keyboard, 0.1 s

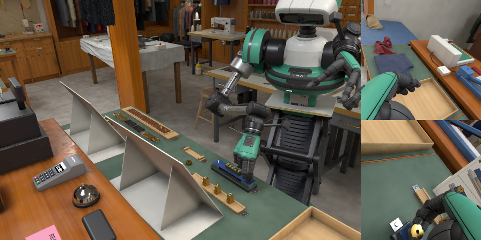R 207 600 834, -3 100 1, -47 0 -88, 16, tips 16 31 125, 24 62 125, 7 60 125, -10 43 56, -22 42 51. L 372 273 725, -73 63 -27, -38 -4 92, 96, tips 15 12 123, 21 -106 124, 4 -106 125, -13 -107 122, -28 -104 102. Camera 1499, -2 42 91, 100 5 0

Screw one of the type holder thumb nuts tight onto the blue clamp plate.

R> r3 s1 x15
